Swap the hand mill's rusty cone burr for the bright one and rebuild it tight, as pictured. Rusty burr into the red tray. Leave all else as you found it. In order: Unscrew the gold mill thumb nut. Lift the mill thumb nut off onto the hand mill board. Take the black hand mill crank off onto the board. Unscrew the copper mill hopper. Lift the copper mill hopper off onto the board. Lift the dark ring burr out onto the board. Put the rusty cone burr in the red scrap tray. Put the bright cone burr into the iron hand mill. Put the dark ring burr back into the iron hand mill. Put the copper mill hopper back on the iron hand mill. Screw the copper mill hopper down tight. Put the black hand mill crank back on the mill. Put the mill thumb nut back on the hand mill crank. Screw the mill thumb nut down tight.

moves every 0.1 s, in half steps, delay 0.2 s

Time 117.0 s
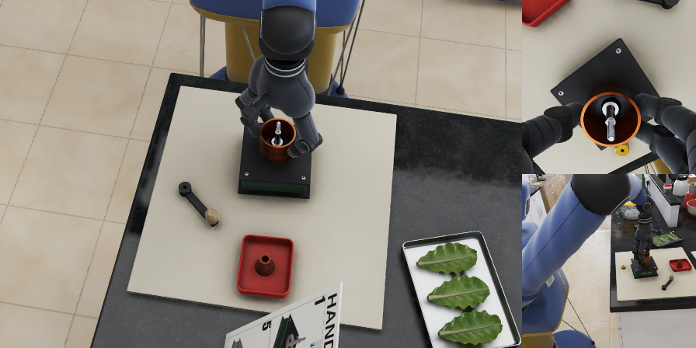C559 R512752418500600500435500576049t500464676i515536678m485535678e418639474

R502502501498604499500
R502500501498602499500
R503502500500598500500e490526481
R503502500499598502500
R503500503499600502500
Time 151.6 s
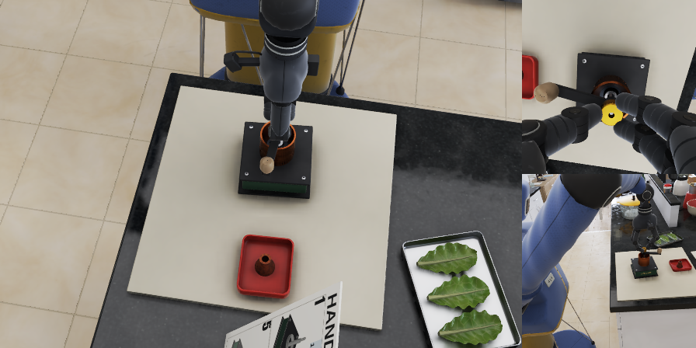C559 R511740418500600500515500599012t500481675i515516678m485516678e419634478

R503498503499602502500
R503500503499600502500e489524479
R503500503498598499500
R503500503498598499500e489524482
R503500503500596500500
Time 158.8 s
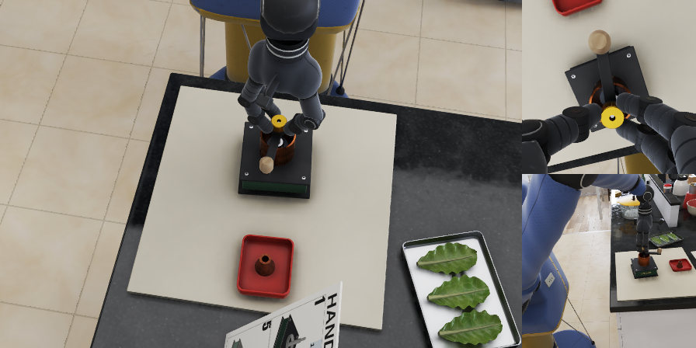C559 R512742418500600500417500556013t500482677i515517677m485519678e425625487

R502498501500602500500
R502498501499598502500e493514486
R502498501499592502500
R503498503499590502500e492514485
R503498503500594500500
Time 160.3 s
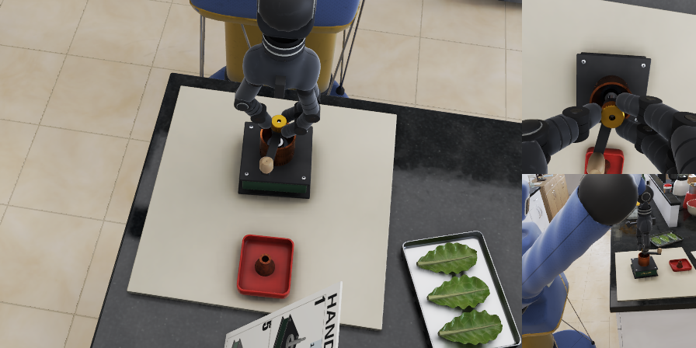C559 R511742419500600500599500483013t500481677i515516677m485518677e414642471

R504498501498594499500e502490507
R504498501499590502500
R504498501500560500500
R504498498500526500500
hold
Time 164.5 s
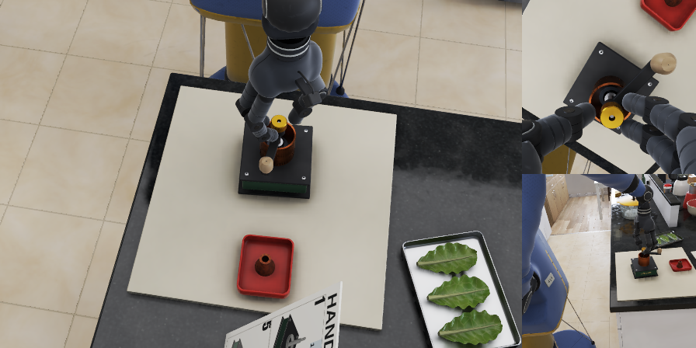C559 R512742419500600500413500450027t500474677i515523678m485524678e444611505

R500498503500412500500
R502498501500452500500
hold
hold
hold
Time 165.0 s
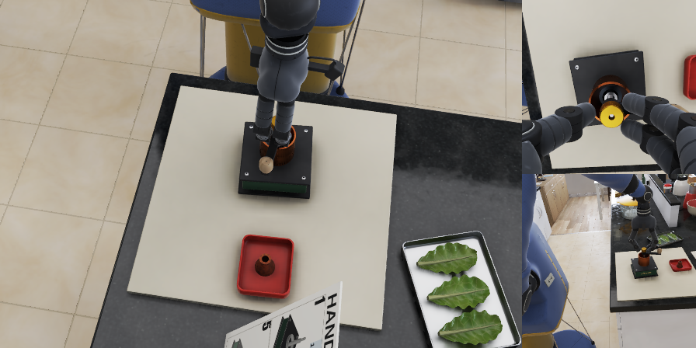C559 R512742419500600500475500403027t500474677i515523678m485524678e451607511

Rt500506499i500495500m500496500
Re491506489
R502498501500502500500t500506500i500495500
R502498501500508500500t500505500i500495500m500496500
R503498503500528500500t500499500i500495500m500496500
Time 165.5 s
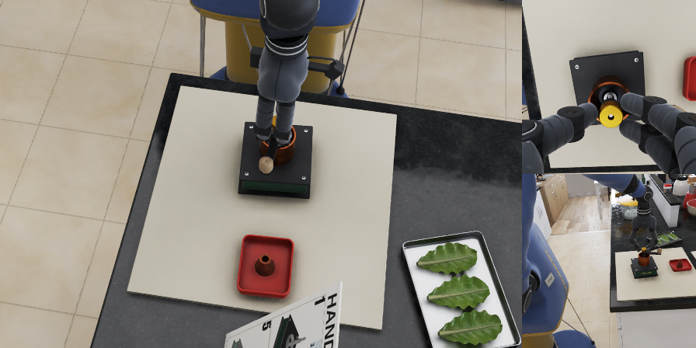C559 R512742419500600500475500403020t500478676i515520678m485522678e451608511

R504498501500554500500i500500499
R503500500500580500500t500502499i500498499m500501500
R504498501500596500500t500508498i500496499m500498499
R504498501500604500500t500512496i500493498m500494498
R503498500499606502500t500514495i500491497m500491497e471520466
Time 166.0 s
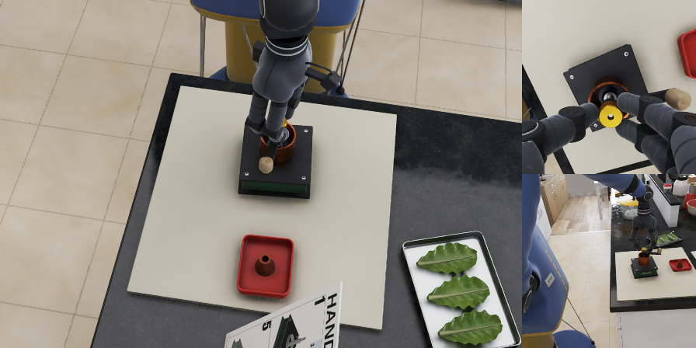C559 R512742419500600500441500419018t500478677i515518678m485519678e445610507

R503498500499604502500
R503498500500604500500
R501498498500604500500t500511496e471526466
R501498498499604502500
R503498500499604502500
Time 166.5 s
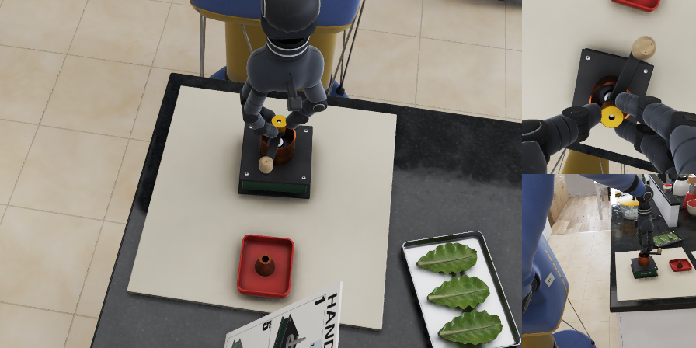C559 R512742418500600500400500501012t500482676i515516678m485517677e435616498

R502498501500604500500e474526466
R500498500500604500500
R500498500499604502500
R502498501499604502500e478528470
R502498501500604500500
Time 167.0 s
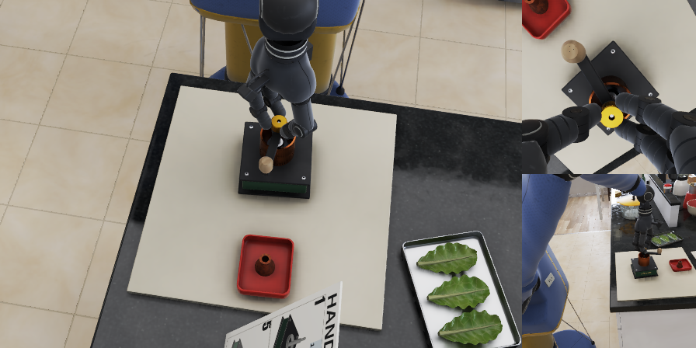C559 R512742418500600500444500583012t500482676i515516678m485517677e428622490

R502498501500604500500e480526472
R500498503500604500500
R500498503499604502500
R500498503499602502500e484528475
R502498504500600500500
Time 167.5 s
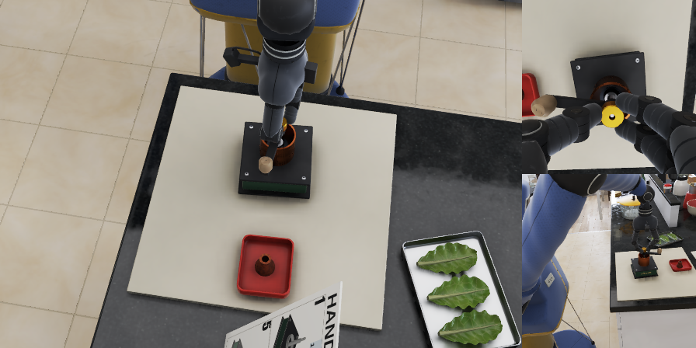C559 R511742418500600500535500594012t500482676i515516678m485518677e422629483

R503498503500600500500e486524477
R503498503500600500500
R505498504499600502500
R503498503499600502500e489524479
R503498503500598500500
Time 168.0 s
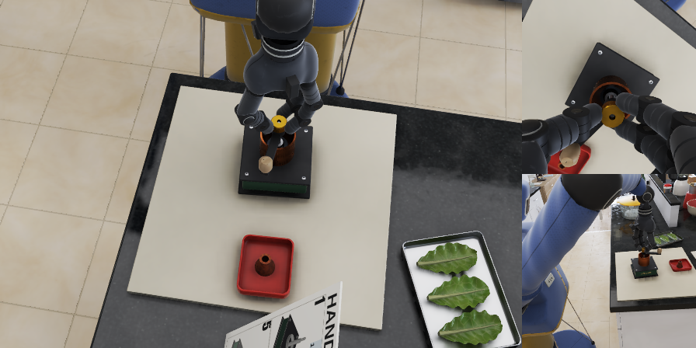C559 R511742418500600500596500528012t500482676i515516678m485518677e417636477

R505498504500598500500e490524481
R503498503500600500500
R506498502499600502500e495522482
R504498501499588502500
R504498501500552500500
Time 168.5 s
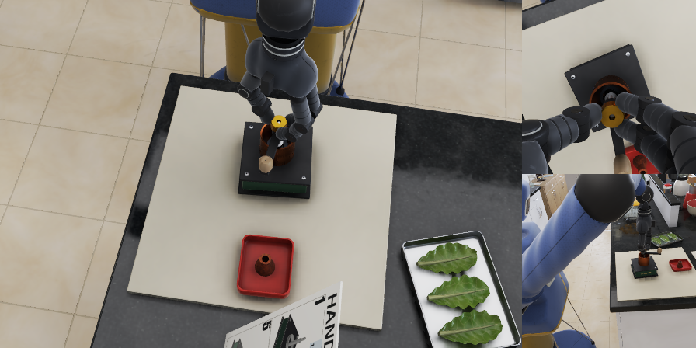C559 R511742419500600500581500441012t500482676i515516678m485518677e414642472

hold
hold
Rt500509496e505488507
R502498501499490502500t500504499i500497499m500497499e508480515
R502498501499464502500t500499500i500501500m500501500
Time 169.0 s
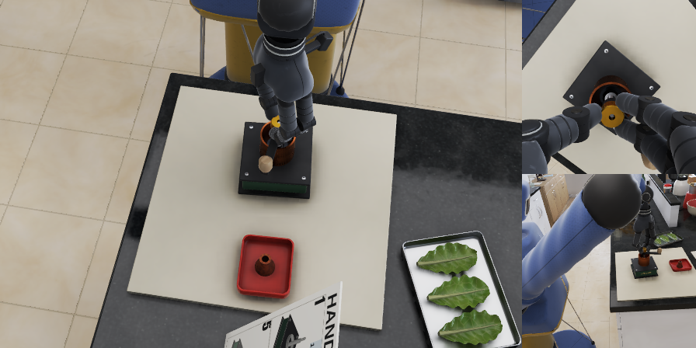C559 R511742419500600500550500413012t500482676i515516678m485517677e413645470

R500498500500436500500t500498500i500502500m500502500e507484514
R501498498501416498500t500497500i500503500m500503500
R501498498500406500500t500497500i500504500m500504500e510480516
R503498500502402501500t500496500i500505500m500506501
R502498501502400501500t500496500i500505500m500504501e514476520
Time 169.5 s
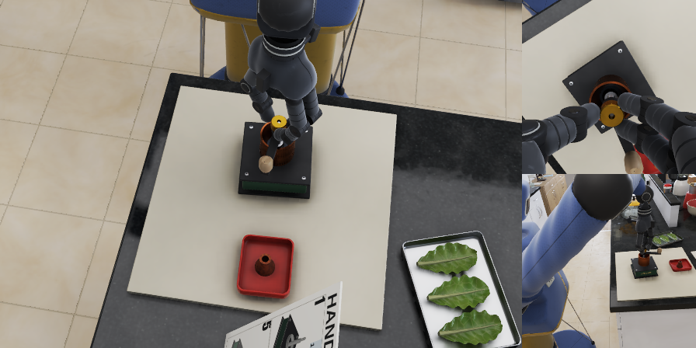C559 R511742419500600500580500440018t500479677i515519678m485519677e415640474

R502498501500400500500t500498500i500503500
R501496498500400500500i500501500e510478519
R503498500500400500500
R504498498500402500500e517478520
R504498498500400500500
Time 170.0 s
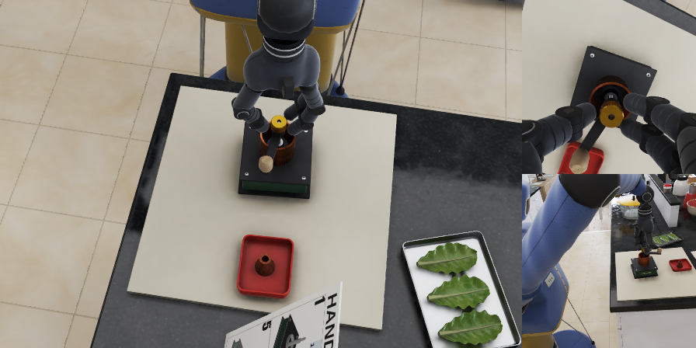C559 R511742418500600500596500527027t500475677i515525678m485524678e419633479

R504496501500398500500e520476523
R504498501500396500500
R504498501500396500500e521476524
R504498501501396498500
R506498502500396500500e524476524
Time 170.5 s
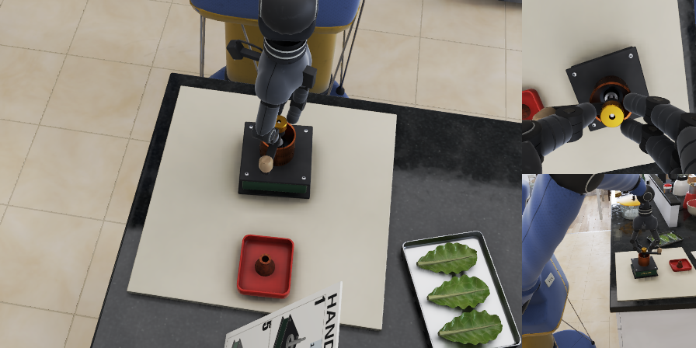C559 R511742418500600500536500593027t500475677i515525678m485524678e424627485

R506498502500396500500
R505496504500396500500e527476527
R503496503500396500500
R503498503500396500500e529478528
R505498504501396498500
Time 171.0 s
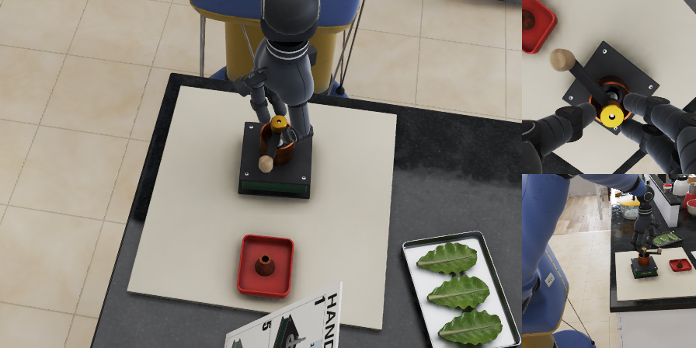C559 R512742418500600500444500583027t500475677i515525678m485524678e431620493

R503496505501396498500e529478528
R502496504500396500500
R502498504500396500500
R502500504500396500500
R502498504501396498500e536482529
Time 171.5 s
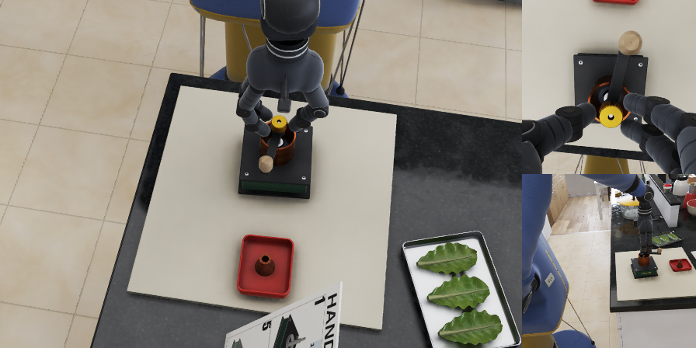C559 R512742418500600500400500501027t500475677i515525678m485524678e440613501

R500496506501396498500
R500496503500396500500
R499498502500396500500
R500498503500412500500
R502498501500452500500
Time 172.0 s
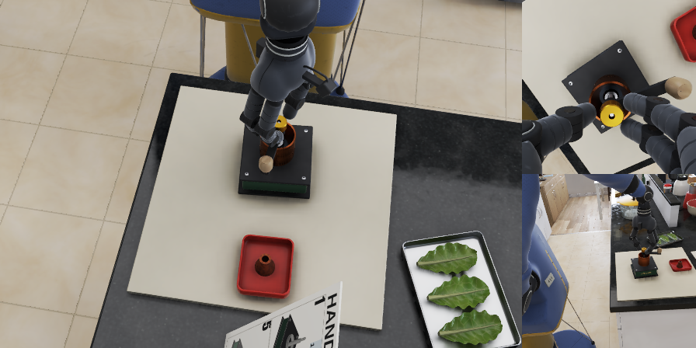C559 R512742419500600500442500419027t500475677i515525678m485524678e449608509

R502496501500484500500
hold
hold
R503498503500502500500t500506500i500495500m500495500
Re486506488
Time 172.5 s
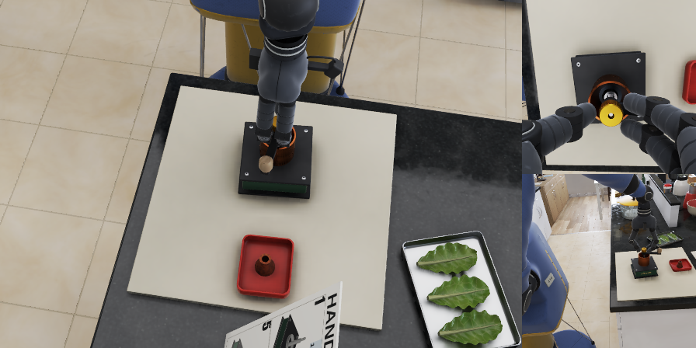C559 R511742419500600500479500402027t500475677i515525678m485524678e453607512

R503500503500502500500t500506500i500495500m500494500e479508481
R503500500500508500500t500506500i500495500m500494500e472512478
R503498500500530500500t500501500i500495500m500494500e448522459
R506498500500554500500i500500499m500498500e421540436
R506500500499578502500t500510496i500494497m500493497e411552422
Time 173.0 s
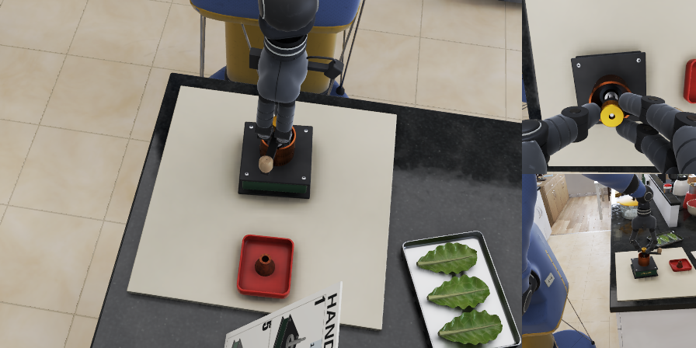C559 R511742419500600500476500403016t500480677i515519678m485518678e449608510

R504500501499594502500t500520491i500488495m500487494
R506498500499602502500t500527487i500483493m500482491
R506498500499604502500i500485494m500483492
R506498500500604500500t500525488
R504496498500604500500t500524489m500482493
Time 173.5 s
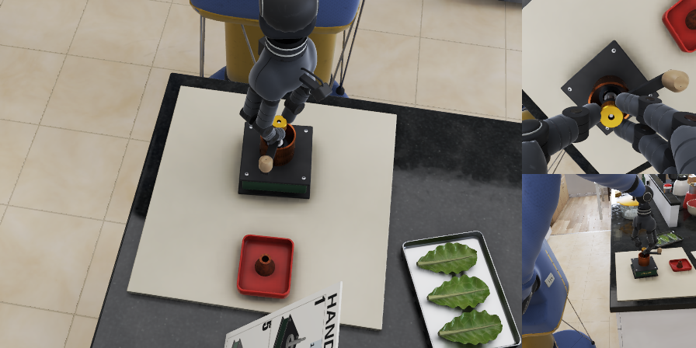C559 R512742419500600500419500442011t500482676i515516677m485516678e432618495

R501496498500602500500t500523489e482526469
R503496500499602502500
R503498500499602502500
R501496498500602500500
R500496500500602500500e483526474
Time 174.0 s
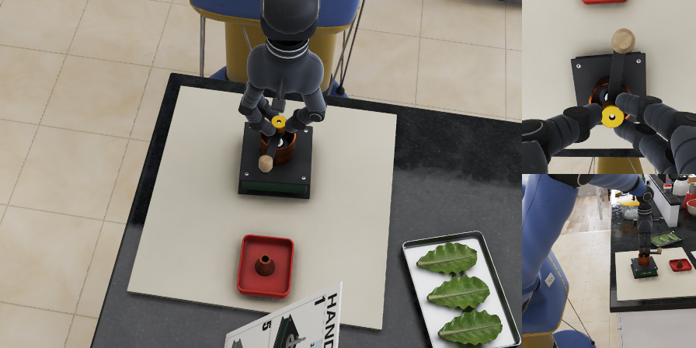C559 R512742418500600500405500531011t500483676i515516677m485516678e426625487

R500498500499602502500
R502496501499600502500e489520479
R502498501500594500500e492512488
R500498503500590500500
R500496503499594502500
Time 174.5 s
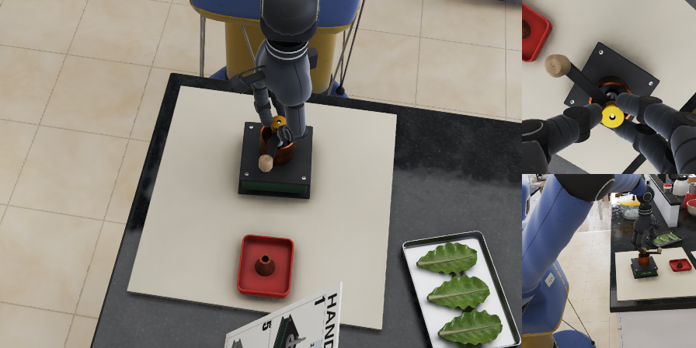C559 R512742418500600500469500595011t500483676i515516677m485516678e421632480

R500496503499598502500e486524477
R502498504500586500500
R503496503500568500500e492514488
R503496503499556502500e505494507
R503496503499552502500e508486512
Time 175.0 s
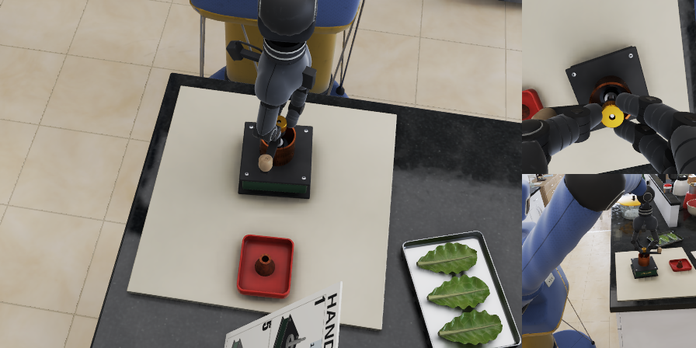C559 R511742418500600500550500586011t500483676i515516677m485516678e417636476

R503496503500552500500
R503498503500552500500
R503496503500552500500e492512491
R505496504499552502500
R505496504499552502500e505494507
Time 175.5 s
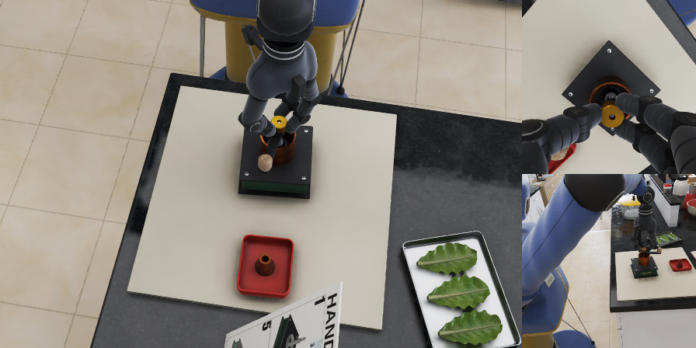C559 R511742418500600500585500552011t500483676i515516677m485516678e417636476

R503496503500552500500e505486512
R505496504500552500500
R503496503500550500500
R503496503500538500500
R503496503499526502500i500486495m500481492
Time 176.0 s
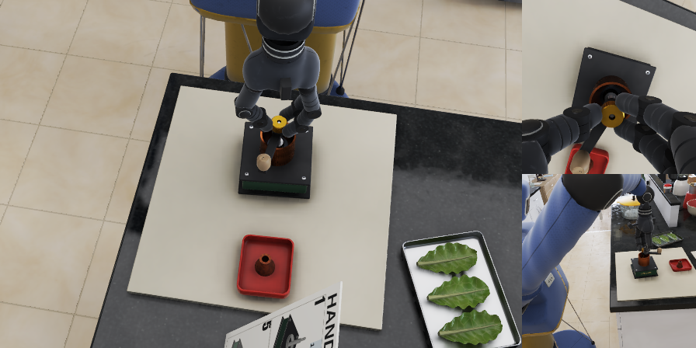C559 R511742419500600500600500507011t500482676i515516677m485516678e418635477

R503498503500496500500
hold
hold
hold
hold
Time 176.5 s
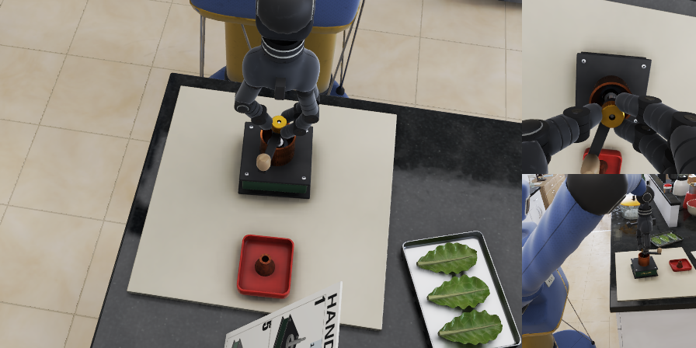C559 R511742419501600500600499494011t500482676i515516677m485516678e416637476

Rt500518492i500489496m500485494
R503496503499500502500t500506498i500496499m500495498
Rt500499500i500501500m500501500
R503494503t500498500i500502500m500502500
R502482501t500497500i500503500m500503500
R502464501t500497500i500504500m500504500e511480518
R503442503t500488499i500513500m500513499e524452545
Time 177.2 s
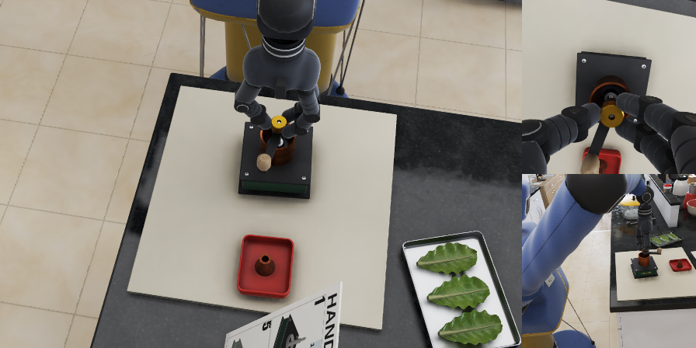C559 R511742419500600500600500495015t500480677i515517678m485518678e417637476

R503426503t500481499i500521500m500519499e530444556
R503416503t500479500i500522501m500521500e526454549
R504416501i500515500e524464540
R503426500
R503440500
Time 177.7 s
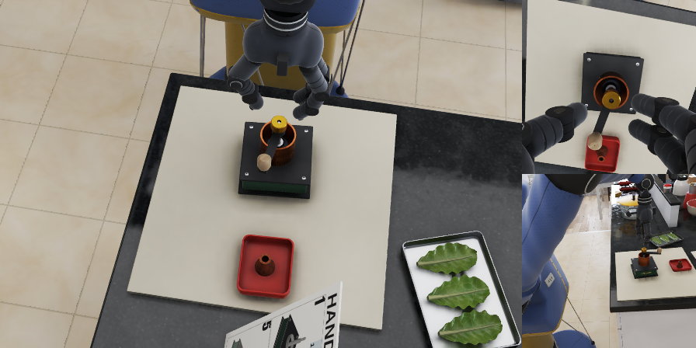C559 R511727419500600500600500495052t500462676i515537678m485536678e422626487

R503456503e521478524
R503470503e521478524
R503482503
hold
hold
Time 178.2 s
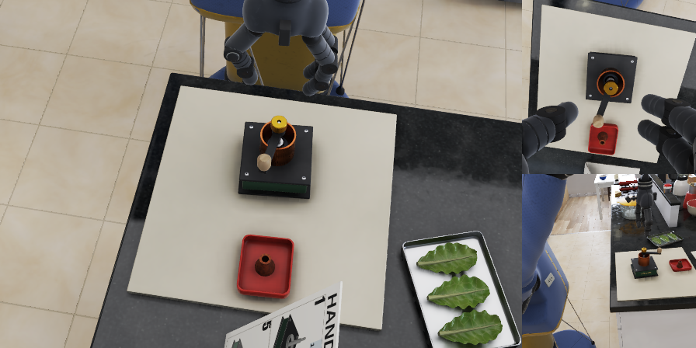C559 R511713419500600500600500495066t500455677i515544678m485543678e427619495

hold
hold
hold
hold
hold
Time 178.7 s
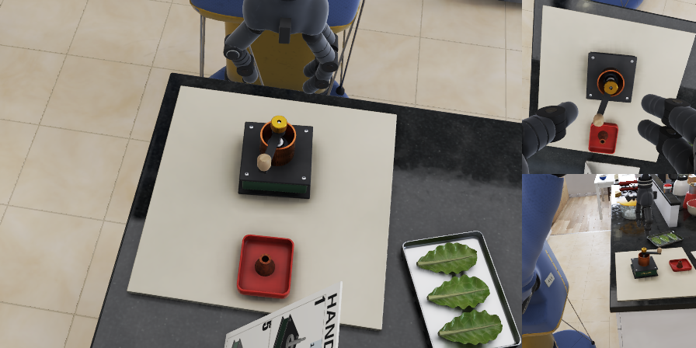C559 R511712419500600500600500495066t500455677i515544678m485544678e427619496

hold
hold
hold
hold
hold
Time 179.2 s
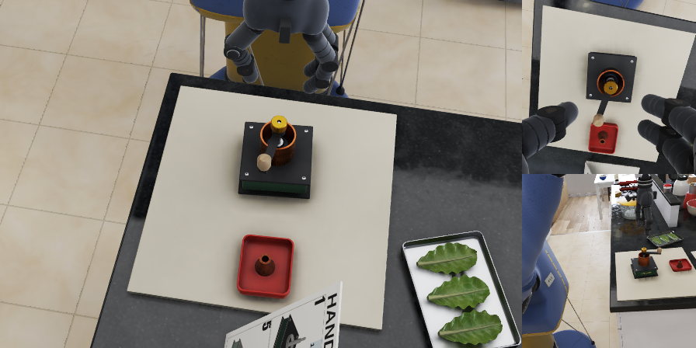C559 R511712419500600500600500495066t500455677i515544678m485544678e427619496

hold
hold
hold
hold
hold
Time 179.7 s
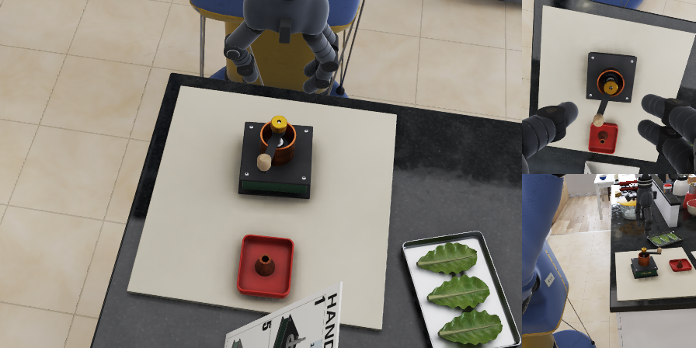C559 R511712419500600500600500495066t500455677i515544678m485544678e427619496

done
